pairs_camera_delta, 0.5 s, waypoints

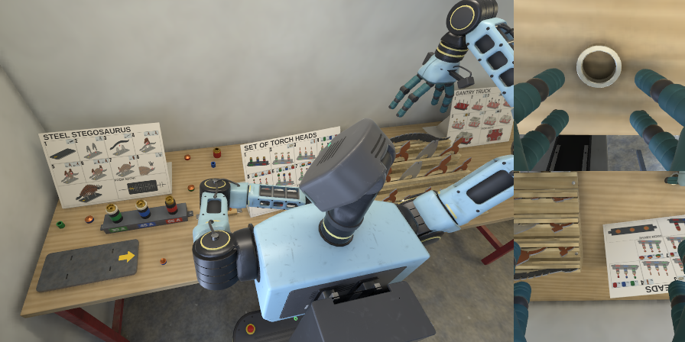R 435 -174 719, -5 68 73, -98 12 -18, 112, tips 19 -66 131, 19 66 131, -19 66 131, -19 -66 131. L 167 240 991, -5 68 73, 97 -13 18, 50, tips 19 33 131, 19 -33 131, -19 -33 131, -19 33 131. Base. Camera 922, 5 -68 -74

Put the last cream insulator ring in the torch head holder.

R: position x=+0 y=+0 z=+0 rotation rx=-0.1 ry=+0.1 rz=+0.0 | L: position x=-2 y=+18 z=+17 rotation rx=-0.3 ry=-0.1 rz=+0.1 grip=+1 thumb thumb_x=+0 thumb_y=+0 thumb_z=+0 index index_x=+0 index_y=+0 index_z=+0 middle middle_x=+0 middle_y=+0 middle_z=+0 ring ring_x=+0 ring_y=+0 ring_z=+0 | base forward=+0 left=+0 turn_left=+0.0
